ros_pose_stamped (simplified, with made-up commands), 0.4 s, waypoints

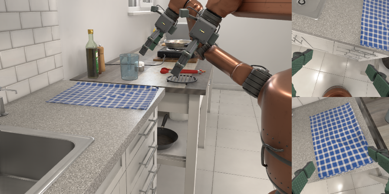R 488 -572 367, 41 -40 -82, -71 -71 -1, 138. L 552 -241 356, 35 -36 -87, -71 -71 0, 138. Camera 1080 489 555, -46 -83 -31, -87 49 0
right_pose: {position: {x: 0.4884, y: -0.5720, z: 0.3670}, orientation: {x: 0.881, y: -0.367, z: 0.278, w: 0.112}}
right_gripper: {position: 0.1378}
left_pose: {position: {x: 0.5520, y: -0.2406, z: 0.3557}, orientation: {x: 0.892, y: -0.370, z: 0.239, w: 0.101}}
left_gripper: {position: 0.1380}

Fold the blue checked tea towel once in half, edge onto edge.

finished: true
